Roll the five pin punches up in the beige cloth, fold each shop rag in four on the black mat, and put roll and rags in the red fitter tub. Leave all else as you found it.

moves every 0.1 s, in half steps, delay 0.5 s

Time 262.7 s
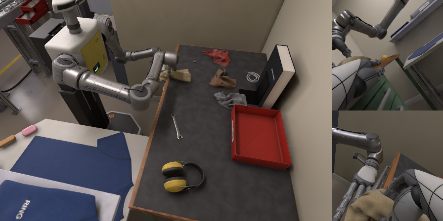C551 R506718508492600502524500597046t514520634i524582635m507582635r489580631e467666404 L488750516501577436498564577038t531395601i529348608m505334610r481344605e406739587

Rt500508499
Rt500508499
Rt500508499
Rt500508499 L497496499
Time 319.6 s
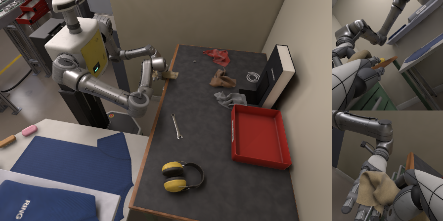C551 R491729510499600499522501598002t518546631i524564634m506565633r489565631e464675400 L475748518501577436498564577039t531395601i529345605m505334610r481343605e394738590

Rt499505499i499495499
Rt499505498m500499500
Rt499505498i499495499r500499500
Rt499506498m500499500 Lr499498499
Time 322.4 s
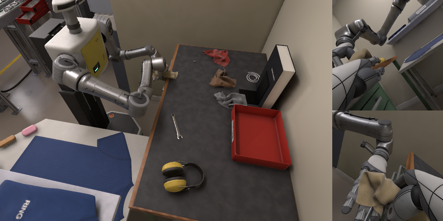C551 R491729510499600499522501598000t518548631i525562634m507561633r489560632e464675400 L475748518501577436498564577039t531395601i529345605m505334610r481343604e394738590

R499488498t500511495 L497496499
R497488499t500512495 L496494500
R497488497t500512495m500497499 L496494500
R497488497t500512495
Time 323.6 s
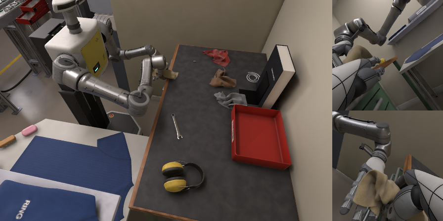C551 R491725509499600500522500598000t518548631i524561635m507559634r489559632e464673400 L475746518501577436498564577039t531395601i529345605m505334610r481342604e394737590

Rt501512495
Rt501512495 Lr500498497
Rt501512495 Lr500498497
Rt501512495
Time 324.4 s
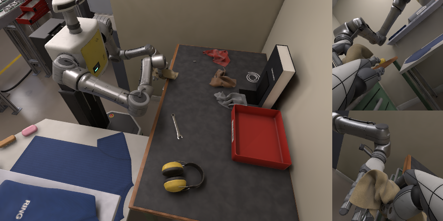C551 R491724510499600500522500598000t518548631i525560634m507559634r489559632e464672400 L475746518501577436498564577039t531395601i529345605m505334610r481346609e394737590

R497494499499500498500t501512495 Lr499497496
R497492499498500496500t501512495 Lr500498497
R497492499499500494500t501512495 Lr500499499
R497492499499500494500t501512495 Lr500501500
R498492496499500494500t501512495
R499492498498500492500t501512495
R497494499498500492500t501512495
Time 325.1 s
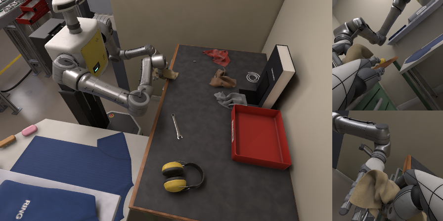C551 R491724510500600499522501598000t518548631i525560634m507559634r489559632e464672400 L475746518501577436498564577039t531395601i529345605m505334610r481343605e394737590

R497494499499500494500t501512495 L497496499
R497492497499500494500t501512495
R497492497499500494500t501512495
R497494499499500494500t501512495
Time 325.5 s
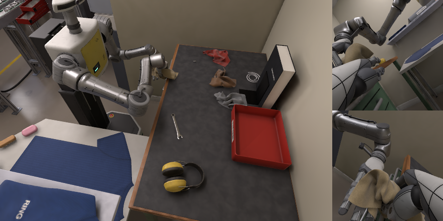C551 R492723509505600499522500598000t518548631i525560634m507559634r489559632e464672400 L475746518501577436498564577039t531395601i529345605m505334610r481344605e394737590

R499494498t501512495
Rt501512495
Rt501512495
Rt501512495
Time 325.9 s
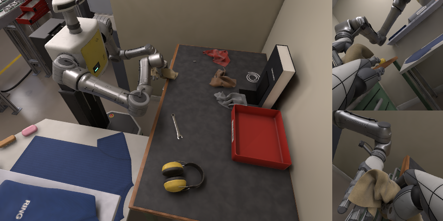C551 R492722509510600498522500598000t518548631i525560634m507559634r489559632e464672400 L475746518501577436498564577039t531395601i529345605m505334610r481344605e394737590

Rt501512495
Rt501512495
Rt501512495
Rt501512495
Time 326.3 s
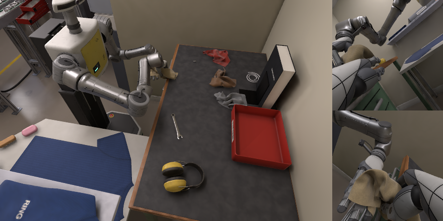C551 R492722509511599497522500598000t518548631i525560634m507559634r489559632e464673400 L475746518501577436498564577039t531395601i529345605m505334610r481344605e394737590

Rt501512495
Rt501512495
Rt501512495
Rt501512495
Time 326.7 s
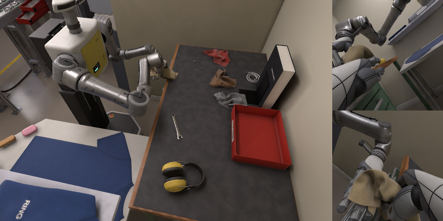C551 R492722509511599497522500598000t518548631i525560634m507559634r489559632e464673400 L475746518501577436498564577039t531395601i529345605m505334610r481344605e394737590

Rt501512495
R497496499500500500500t501512495 L497500499
R496498500t501512495 L497502499
R496500500501500502500t501512495 L497506497
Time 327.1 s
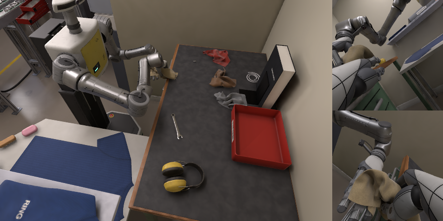C551 R492722509511599497522500598000t518548631i525560634m507559634r489559632e464673400 L475746518501577436498564577039t531395601i529345605m505334610r481344605e394737590

R497502499501500506500t501512495 L497510497
R497504499501500506500t501512495 L497510499
R495504498502500505500t501512495 L498510501
R495504498502500505500t501512495 L496512500
R497504499502500505500t501512495 L495512498
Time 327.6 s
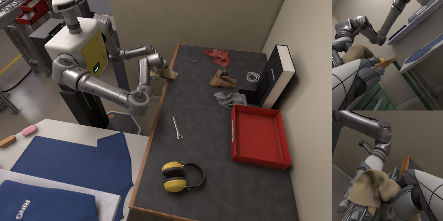C551 R492723509511599497522500598000t518548631i525560634m507559634r489559632e464673400 L475747518501577436498564577039t531395601i529345605m505334610r481344605e394738590

R497504499501500506500t501512495 L497512499
R497504499501500506500t501512495 L497510499
R497504499502500505500t501512495 L497510499
R497502499502500505500t501512495 L497508499
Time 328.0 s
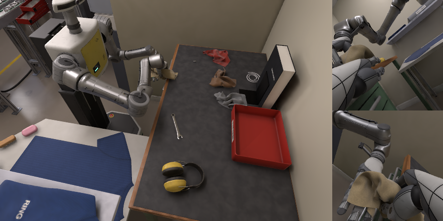C551 R492725509506600498522500598000t518548631i525560634m507559634r489558631e464673400 L474750518501577436498564577039t531395601i529345605m505334610r481344605e393738589

R497500497t501512495
Rt501512495 L497500499
Rt501512495
Rt501512495
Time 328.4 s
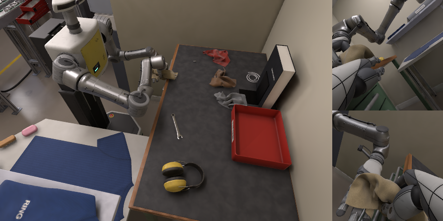C551 R491726510501600499522500598000t518548631i525560634m507559634r489558631e464674400 L474752518501577436498564577039t531395601i529345605m505334610r481344605e392738589

Rt501512495
Rt501512495
Rt501512495
Rt501512495
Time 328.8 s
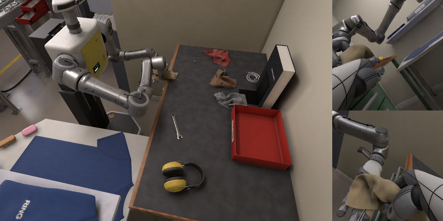C551 R491727509500600500522500598000t518548631i525560634m507559634r489558631e464674400 L474753518501577436498564577039t531395601i529345605m505334610r481344605e392738589

Rt501512495
R497498499t501512495
R497502499499500498500t501512495
R496504500t501512495
R496504500501500497500t501512495
R497504499500500496500t501512495
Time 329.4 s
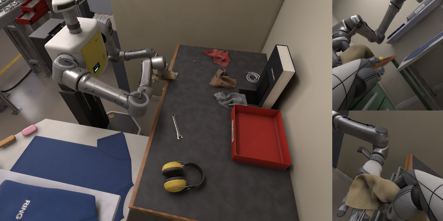C551 R491727509500600500522500598000t518548631i525560634m507559634r489558631e464674400 L474753518501577436498564577039t531395601i529345605m505334610r481344605e392738589

R497504497t501512495 Lr500499500
R495502498499500498500t501512495
R497500499t501512495
Rt501512495
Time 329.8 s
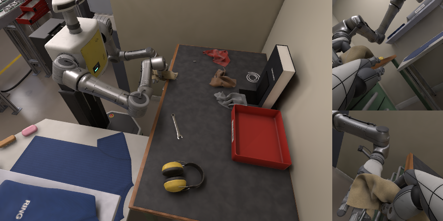C551 R491728510501600499522500598000t518548631i525560634m507559634r489558631e464675400 L474753518501577436498564577039t530395601i529345605m505334610r481344605e392738589

Rt501512495
Rt501512495
Rt501512495
Rt501512495
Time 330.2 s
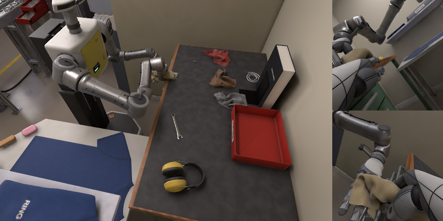C551 R491729510503600499522501598000t518548631i525560634m507559634r489558631e463676400 L474753518501577436498564577039t531395601i529345605m505334610r481343605e392738589

Rt501512495
Rt501512495
Rt501512495
Rt501512495
Rt501512495
Rt501512495 Lr501500499
Rt501512495
Rt501512495
Rt501512495 Lr500499499
Rt501512495
Rt501512495 Lr499499499
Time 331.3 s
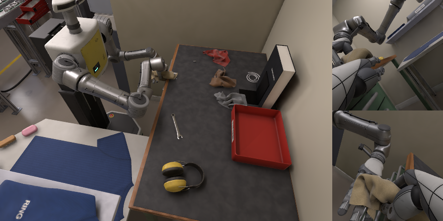C551 R491729510503600499522501598000t518548631i525560634m507559634r489558631e463676400 L474753518501577436498564577039t531395601i529345605m505334610r481344606e392738589

Rt501512495
Rt501512495
Rt501512495
Rt501512495
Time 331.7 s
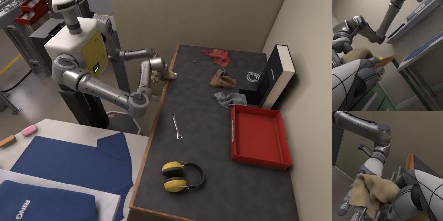C551 R491729510503600499522501598000t518548631i525560634m507559634r489558631e463676400 L474753518501577436498564577039t531395601i529345605m505334610r482344605e392738589

Rt501512495
Rt501512495
Rt501512495
Rt501512495
Rt501512495 Lr499499499
Rt501512495
Rt501512495
Rt501512495
R497498497498500501500t501512495 Lr500499499
R497496497494500501500t501512495 L497496499
R497496499492500502500t501512495
R497496499490500502500t501512495 L496496500
R498494496486500504500t501512495
R498494496485500505500t500512495 L496496500
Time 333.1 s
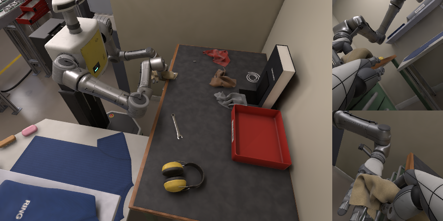C551 R491729509503600499522501598000t518548631i525560634m507559634r489558631e463676400 L474753518501577436498564577039t531395601i529345605m505334610r481343605e392738589

R497494497485500505500t500512495
R497494497484500503500t500512495 L496496500r500501500
R498492496484500503500t500512495 L495494498
R498492496486500504500t500512495
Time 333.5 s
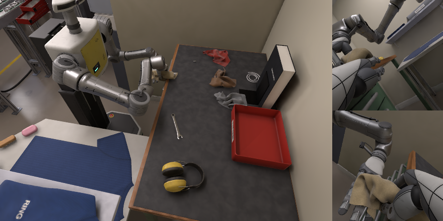C551 R491729509501600492522508597000t518549631i525561634m507559634r489558631e466672404 L474753518501577436498564577039t531395601i529345605m505334610r481343605e392738589

R497494497486502504500t500512495 L497496499
R497494497484502503500t500512495 L497496499
R497494497484500503500t500512495 L496494500r500499500
R497494497485500505500t500512495
